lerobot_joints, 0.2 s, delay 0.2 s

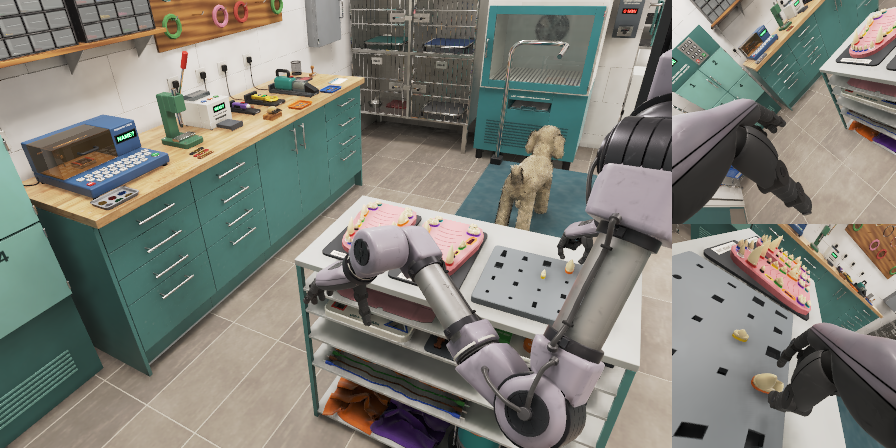R joints -33 31 100 25 -30 4, 286 -428 66, -1 0 -100, 100 6 -1, 22, tips 15 20 124, 23 71 126, 5 43 74, -11 40 66, -27 38 59. L joints -6 35 124 25 -76 19, 445 380 298, 0 0 -100, -100 0 0, 96, tips 15 12 123, 26 -105 124, 5 -106 125, -16 -106 122, -40 -102 103. Torso joints 702. Base. Camera -77 859 922, 64 -57 -52, -69 -72 -5
{"right_j1.pos": -32.7, "right_j2.pos": 30.6, "right_j3.pos": 99.9, "right_j4.pos": 25.0, "right_j5.pos": -29.6, "right_j6.pos": 4.2, "right_grip.pos": 23, "right_thumb_x.pos": 14.9, "right_thumb_y.pos": 20.4, "right_thumb_z.pos": 124.2, "right_index_x.pos": 22.6, "right_index_y.pos": 71.1, "right_index_z.pos": 125.9, "right_middle_x.pos": 5.0, "right_middle_y.pos": 43.2, "right_middle_z.pos": 73.7, "right_ring_x.pos": -11.3, "right_ring_y.pos": 39.7, "right_ring_z.pos": 65.8, "right_little_x.pos": -27.1, "right_little_y.pos": 37.7, "right_little_z.pos": 59.1, "left_j1.pos": -6.4, "left_j2.pos": 35.0, "left_j3.pos": 123.8, "left_j4.pos": 25.4, "left_j5.pos": -76.1, "left_j6.pos": 19.2, "left_grip.pos": 100, "left_thumb_x.pos": 15.0, "left_thumb_y.pos": 12.0, "left_thumb_z.pos": 123.1, "left_index_x.pos": 25.9, "left_index_y.pos": -105.4, "left_index_z.pos": 124.4, "left_middle_x.pos": 5.0, "left_middle_y.pos": -106.2, "left_middle_z.pos": 125.3, "left_ring_x.pos": -16.1, "left_ring_y.pos": -106.3, "left_ring_z.pos": 121.7, "left_little_x.pos": -39.7, "left_little_y.pos": -102.0, "left_little_z.pos": 103.2, "t1.pos": 702.4, "forward.pos": 0.0, "left.pos": 0.0, "turn_left.pos": 0.0}

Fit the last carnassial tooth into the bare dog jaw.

{"right_j1.pos": -29.4, "right_j2.pos": 27.4, "right_j3.pos": 93.9, "right_j4.pos": 27.6, "right_j5.pos": -27.6, "right_j6.pos": -2.3, "right_grip.pos": 13, "right_thumb_x.pos": 14.8, "right_thumb_y.pos": 25.9, "right_thumb_z.pos": 124.2, "right_index_x.pos": 21.3, "right_index_y.pos": 61.9, "right_index_z.pos": 125.4, "right_middle_x.pos": 5.0, "right_middle_y.pos": 43.2, "right_middle_z.pos": 73.8, "right_ring_x.pos": -11.5, "right_ring_y.pos": 39.9, "right_ring_z.pos": 65.5, "right_little_x.pos": -27.1, "right_little_y.pos": 37.7, "right_little_z.pos": 59.2, "left_j1.pos": -6.4, "left_j2.pos": 35.0, "left_j3.pos": 123.8, "left_j4.pos": 25.4, "left_j5.pos": -76.1, "left_j6.pos": 19.2, "left_grip.pos": 100, "left_thumb_x.pos": 15.0, "left_thumb_y.pos": 12.0, "left_thumb_z.pos": 123.1, "left_index_x.pos": 25.9, "left_index_y.pos": -105.4, "left_index_z.pos": 124.4, "left_middle_x.pos": 5.0, "left_middle_y.pos": -106.2, "left_middle_z.pos": 125.3, "left_ring_x.pos": -16.1, "left_ring_y.pos": -106.3, "left_ring_z.pos": 121.7, "left_little_x.pos": -39.7, "left_little_y.pos": -102.0, "left_little_z.pos": 103.2, "t1.pos": 702.5, "forward.pos": -0.1, "left.pos": 0.0, "turn_left.pos": 0.0}
